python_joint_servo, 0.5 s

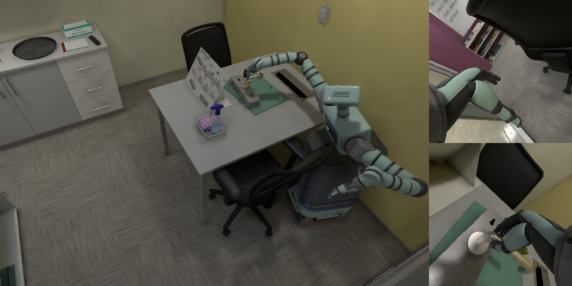R joints -16 122 26 81 108 -87 114, 547 -600 146, 5 1 -100, 22 -97 1, 13, tips 12 26 105, 20 51 105, 5 52 105. L joints -50 65 94 133 127 -88 39, 325 455 175, 0 0 -100, -100 0 0, 81, tips 13 10 103, 18 -89 104, 3 -89 105. Torso joints 82. Base. Camera 1088 1104 1440, -12 -65 -75, -99 16 2
right.servo_j([-0.271, 2.134, 0.458, 1.414, 1.882, -1.526, 1.987])
right.gripper.move(0.013)
right.move_thumb(0.012, 0.026, 0.105)
right.move_index(0.020, 0.051, 0.105)
right.move_middle(0.005, 0.052, 0.105)
left.servo_j([-0.865, 1.132, 1.643, 2.327, 2.221, -1.529, 0.678])
left.gripper.move(0.081)
left.move_thumb(0.013, 0.010, 0.103)
left.move_index(0.018, -0.089, 0.104)
left.move_middle(0.003, -0.089, 0.105)
torso.move(0.082)
base.move(0.000, 0.000, 0.000)

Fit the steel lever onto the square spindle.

right.servo_j([-0.378, 2.242, 0.456, 1.325, 1.974, -1.498, 1.923])
right.gripper.move(0.000)
right.move_thumb(0.016, 0.051, 0.094)
right.move_index(0.018, 0.038, 0.100)
right.move_middle(0.004, 0.039, 0.099)
left.servo_j([-0.866, 1.138, 1.641, 2.325, 2.218, -1.528, 0.681])
